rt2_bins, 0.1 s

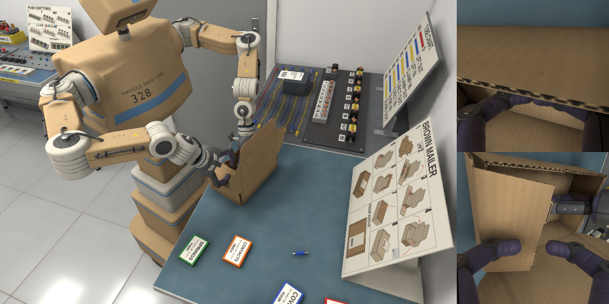R 484 -70 949, 24 58 -77, -11 81 58, 25, tips 0 -20 129, 0 21 131. L 487 26 855, 27 -34 -90, 10 94 -33, 0, tips 0 7 126, 0 -6 130. Base. Camera 895 -563 1643, -47 55 -69, 81 59 -8

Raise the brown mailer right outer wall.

0 129 125 124 116 127 125 200 128 128 128 128 128 128 128 128 128 128 128 128 255 128 128 128 128 128 128 128 128 128
